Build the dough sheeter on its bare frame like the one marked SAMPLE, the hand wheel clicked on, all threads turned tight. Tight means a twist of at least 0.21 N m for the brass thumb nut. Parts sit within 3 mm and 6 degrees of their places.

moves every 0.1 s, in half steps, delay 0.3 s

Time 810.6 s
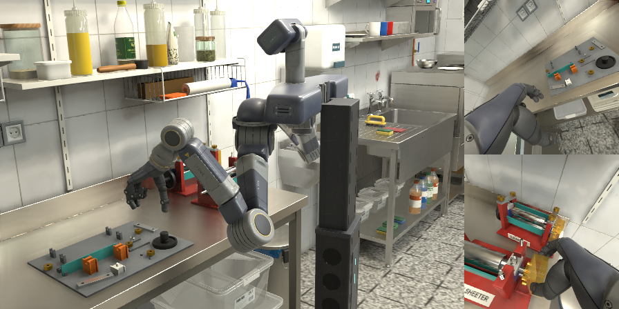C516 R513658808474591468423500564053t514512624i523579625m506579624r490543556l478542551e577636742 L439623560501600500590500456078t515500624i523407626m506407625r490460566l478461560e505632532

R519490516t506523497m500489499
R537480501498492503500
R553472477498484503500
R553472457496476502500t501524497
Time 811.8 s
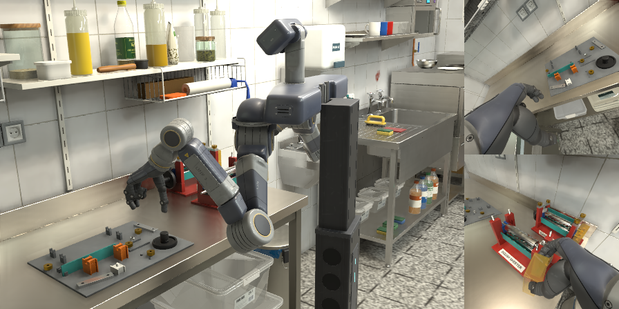C516 R529651789486587453404500529053t517512624i524579625m506579626r490543556l478542551e584635741 L438623559501600500590499456078t515500624i523407626m506407625r490460566l478461560e505632532

R505500440493464500500e526486499
R504504438493464500500e526486499
R500504436493466500500e523486500
R495506432494466499500e521484500
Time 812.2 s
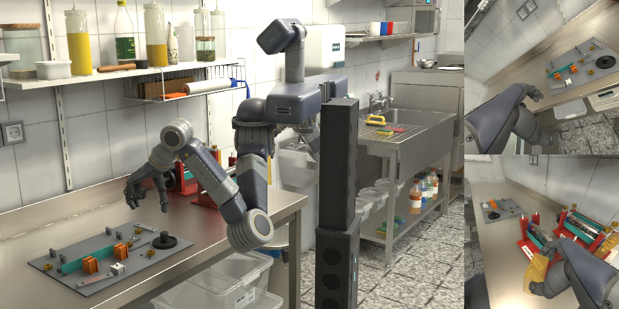C516 R531651776499585447400501503053t516512624i524579625m506579626r490543556l478542551e586634739 L439623559501600500590499456078t515500624i523407626m506407625r490460566l478461560e505632533

R491510432494466499500t500523496e518484501
R485516431494466499500e513484505
R477522436494470499500e505482512
R462530457496476500500e489476523
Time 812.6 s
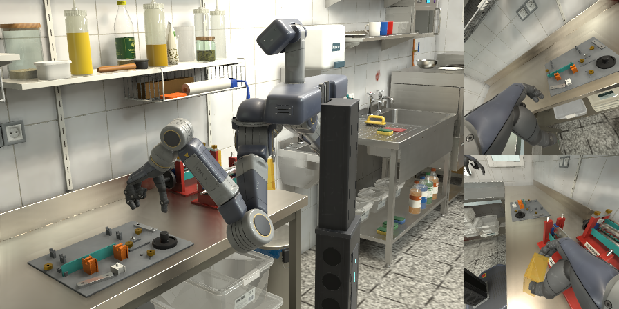C516 R531652761514582445403501476053t516512624i524579625m506579626r490543556l478542551e591631739 L439623559501600500590499456078t515500624i523407626m506407625r490460566l478461560e505632532

R454536480497482501500e474472533
R465540496498490499500e474486524
R485536503e483502509
R496522502
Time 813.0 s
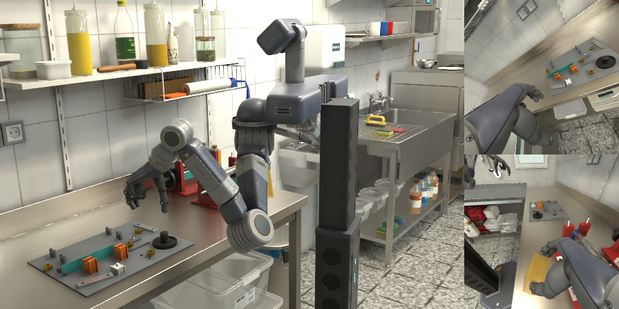C516 R525658750526580446410500456053t515512624i524579625m506579626r490543556l478542551e592627742 L439623559501600500590500456078t515500624i523407626m506407625r490460566l478461560e505632532

hold
hold
R503498499
hold
